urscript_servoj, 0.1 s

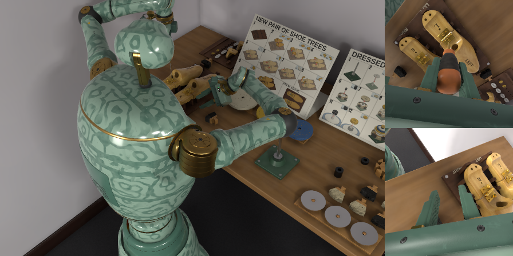R joints 89 12 -93 86 -70 70 -132, 376 116 960, -51 60 -62, 31 80 51, 33. L joints 135 72 -110 115 148 -122 36, 409 361 1084, 1 0 -100, 75 66 1, 29. Torso joints 298. Base. Camera -345 -805 1982, 41 57 -71, 77 -63 -6
servoj([1.5498, 0.2061, -1.6201, 1.5066, -1.2298, 1.2296, -2.3033]) # right
rq_move(179) # right
servoj([2.3607, 1.2600, -1.9231, 2.0122, 2.5775, -2.1297, 0.6227]) # left
rq_move(188) # left
set_torso([0.298])
set_base([0.000, 0.000, 0.0000])

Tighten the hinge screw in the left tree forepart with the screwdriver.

servoj([2.4202, 1.2513, -1.9941, 2.0074, 2.5718, -2.0926, 1.0986]) # left
rq_move(211) # left
set_base([0.000, 0.000, 0.0001])
